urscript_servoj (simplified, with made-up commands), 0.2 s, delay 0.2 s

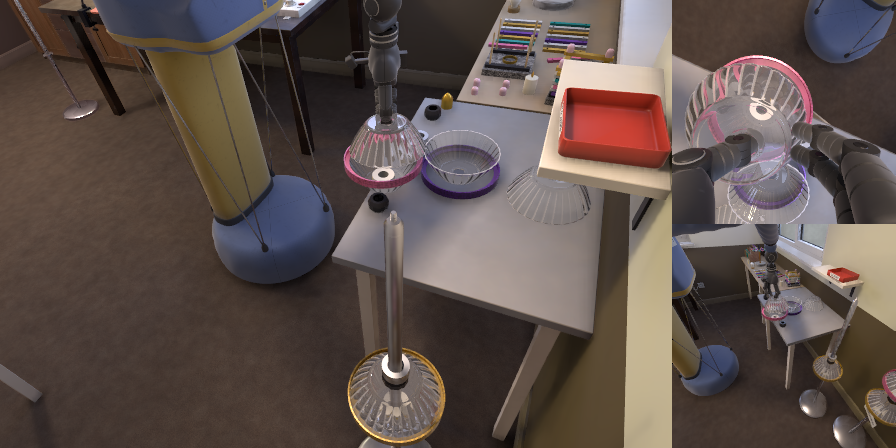R joints 104 35 -116 117 -67 3 53, 661 -141 919, -1 4 -100, -45 89 3, 32, tips 0 -36 176, 15 18 178, -15 19 178. Torso joints 725. Base. Camera 1082 -972 1500, -42 56 -71, 85 51 -10
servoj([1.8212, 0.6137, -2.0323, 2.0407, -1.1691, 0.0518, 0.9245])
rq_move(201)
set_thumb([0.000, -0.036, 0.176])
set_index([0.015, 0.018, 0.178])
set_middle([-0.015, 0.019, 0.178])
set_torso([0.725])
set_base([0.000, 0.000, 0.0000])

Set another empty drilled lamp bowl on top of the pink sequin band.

servoj([1.8074, 0.5775, -2.0593, 2.0625, -1.1786, -0.0070, 0.9726])
rq_move(227)
set_thumb([0.000, -0.031, 0.176])
set_index([0.015, 0.014, 0.177])
set_middle([-0.015, 0.014, 0.176])
set_base([0.000, 0.000, -0.0004])
